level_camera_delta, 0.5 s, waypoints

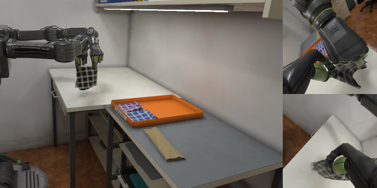R -359 345 1472, 6 100 4, -41 -1 91, 0, tips 15 37 126, 24 53 126, 9 52 128, -10 43 56, -22 42 51. L -275 321 1509, 3 100 0, -42 1 91, 0, tips 16 -35 125, 23 -49 125, 8 -50 126, -10 -43 56, -22 -42 51. Base. Camera 1318, 2 30 95, 100 -7 0

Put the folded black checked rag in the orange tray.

R498498499499500502500t502526490i497488495m496486492r500500500l501499500 L500501499499500502500t502474490i497511495m497510494r500500500l501500500 B500500500
